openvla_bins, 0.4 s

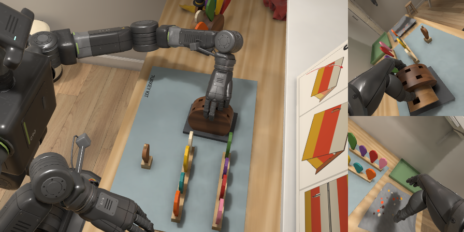R -111 233 814, 0 62 78, 98 15 -12, 96, tips 15 -12 123, 21 106 124, 4 106 125, -13 107 122, -28 104 102. L 123 -28 1233, 0 62 79, 27 -76 59, 65, tips 15 -4 124, 24 -83 125, 6 -84 125, -10 -40 66, -22 -39 60. Base. Camera 1073, 0 -62 -78

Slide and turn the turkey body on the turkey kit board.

128 128 128 128 128 128 255 128 128 128 128 128 128 128 128 128 128 128 128 128 128 128 128 128 128 128 128 128 104 130 95 120 126 145 125 128 146 123 128 128 123 129 127 125 128 128 128
